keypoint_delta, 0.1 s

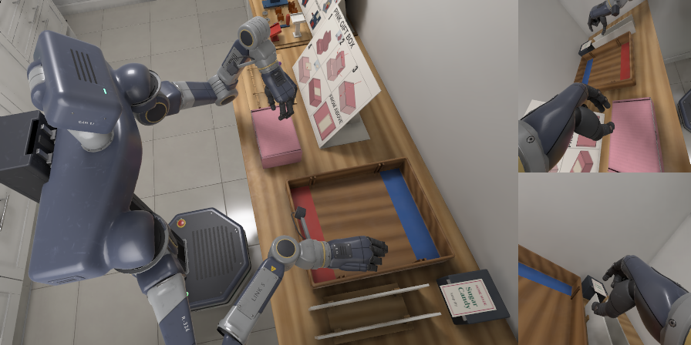R 241 770 173, 69 73 0, 73 -69 1, 33, tips 15 11 124, 15 74 125, 6 44 74, -10 40 66, -21 39 60. L 18 743 605, 0 100 1, -64 -1 77, 28, tips 15 -25 125, 24 -68 125, 7 -68 126, -10 -40 66, -22 -39 59. Base. Camera 1798, -5 88 47, 100 5 0

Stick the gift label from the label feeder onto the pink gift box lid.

R531509467511491498494504495t500511500i500498500m500500500r500500500l500500500 L500501500497499504503499497t500501499i500499500m500500500r500500500l500500500 B500500500
